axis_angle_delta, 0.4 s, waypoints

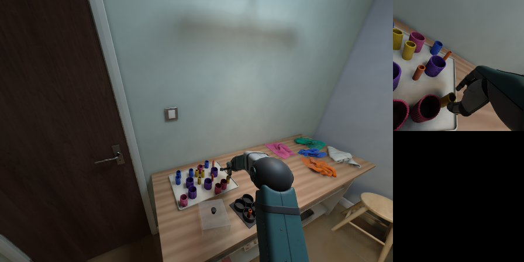R 718 -15 859, 2 0 -100, 100 -5 2, 20, tips 15 22 124, 15 72 125, 7 44 74. Base. Camera 32 177 1530, 90 4 -44, 4 -100 0

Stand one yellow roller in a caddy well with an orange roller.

position: 0.0 0.0 -2.2; rotation: -0.37 -0.76 -0.53 0.4; gripper: 2.0; thumb: 0.0 0.0 0.0; index: 0.0 0.0 0.0; middle: 0.0 0.0 0.0
base: 0.0 0.0 0.0
